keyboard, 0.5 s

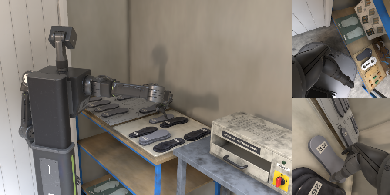R 106 927 2093, 28 94 19, -56 0 83, 50, tips 13 -3 105, 13 82 106, 5 37 63, -8 34 55, -18 33 50. L -436 1334 1955, 83 48 -29, 22 -75 -62, 81, tips 13 10 103, 18 -89 104, 3 -90 105, -10 -90 102, -24 -88 86. Base. Camera 1804, 0 36 93, 100 0 0

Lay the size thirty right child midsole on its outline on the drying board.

R> f18 x3 thumb 0 3 0 index 0 -3 0
